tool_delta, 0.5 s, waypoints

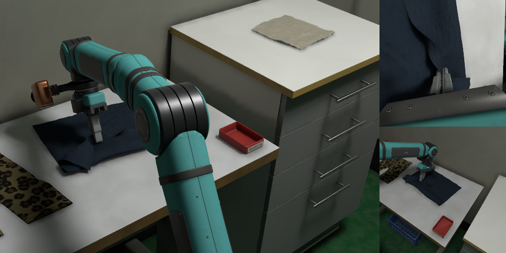R -188 914 1362, 23 91 -34, 51 -41 -76, 2. Camera 946, 3 54 84, 100 -6 0

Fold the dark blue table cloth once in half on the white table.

R500424465544500500498
